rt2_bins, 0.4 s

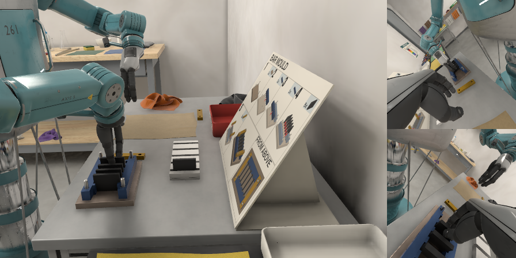R 332 -99 57, -3 -2 -100, -1 100 -2, 3, tips 15 37 124, 21 55 126, 4 56 125. L 345 135 151, 0 -1 -100, -10 100 -1, 36, tips 15 -21 124, 21 -72 125, 4 -73 125. Base. Camera 527 -821 383, 0 94 -34, 100 -1 -3

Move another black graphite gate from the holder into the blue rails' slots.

0 128 130 128 128 128 128 247 126 112 134 128 140 133 128 133 130 128 128 128 128 128 128 159 128 128 128 128 128 128 128 128 128 128 128 128
